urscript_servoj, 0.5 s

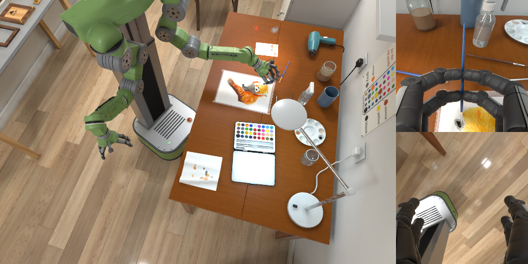R joints 72 -51 79 92 118 157 158, 190 -457 139, 10 -4 -99, -42 -91 -1, 126, tips 18 -74 147, 18 74 147, -18 74 147, -18 -74 147. L joints 29 -24 60 59 20 -47 92, 592 449 80, 76 31 -58, 37 -93 0, 0, tips 18 8 130, 18 -7 130, -18 -7 131, -18 9 131. Torso joints 669. Base. Camera 836 -536 1352, -28 31 -91, 78 63 -3
servoj([1.2507, -0.8816, 1.3729, 1.6049, 2.0577, 2.7359, 2.7592]) # right
rq_move(0) # right
set_thumb([0.018, -0.074, 0.147]) # right
set_index([0.018, 0.074, 0.147]) # right
set_middle([-0.018, 0.074, 0.147]) # right
set_ring([-0.018, -0.074, 0.147]) # right
servoj([0.4979, -0.4214, 1.0509, 1.0219, 0.3577, -0.8202, 1.6050]) # left
rq_move(255) # left
set_thumb([0.018, 0.008, 0.130]) # left
set_index([0.018, -0.007, 0.130]) # left
set_middle([-0.018, -0.007, 0.131]) # left
set_ring([-0.018, 0.009, 0.131]) # left
set_torso([0.669])
set_base([0.000, 0.000, 0.0000])

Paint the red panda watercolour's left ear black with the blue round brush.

servoj([0.5016, -0.3832, 1.0401, 0.9939, 0.3621, -0.8196, 1.5993]) # left
set_thumb([0.018, -0.007, 0.118]) # left
set_index([0.019, 0.018, 0.105]) # left
set_middle([-0.017, 0.017, 0.113]) # left
set_ring([-0.017, -0.015, 0.114]) # left
